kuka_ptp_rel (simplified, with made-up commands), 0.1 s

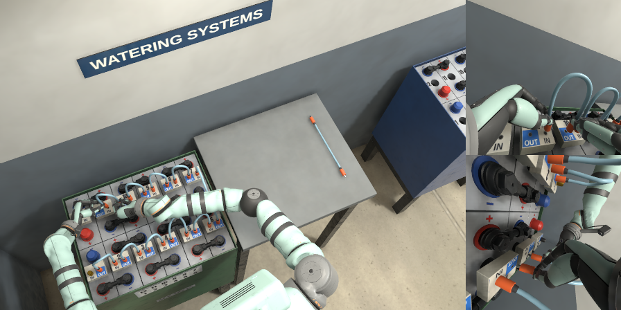R joints 79 23 -67 71 41 -36 -13, 672 78 945, 85 -3 -53, 4 100 0, 0, tips 13 32 104, 13 47 106, 5 38 53. L joints 65 33 -29 41 126 -61 18, 700 135 944, -12 -87 -47, -99 13 1, 0, tips 11 -33 105, 13 -49 107, 5 -39 52. Torso joints 229. Base. Camera 32 114 2394, 34 -28 -90, -60 -80 2

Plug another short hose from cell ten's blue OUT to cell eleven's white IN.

R: PTP_REL {A1 0.29, A2 -0.18, A3 -0.30, A4 -1.01, A5 0.42, A6 0.85, A7 -0.66}
L: PTP_REL {A1 0.31, A2 -0.29, A3 0.09, A4 -0.75, A5 0.09, A6 -0.17, A7 -0.34}
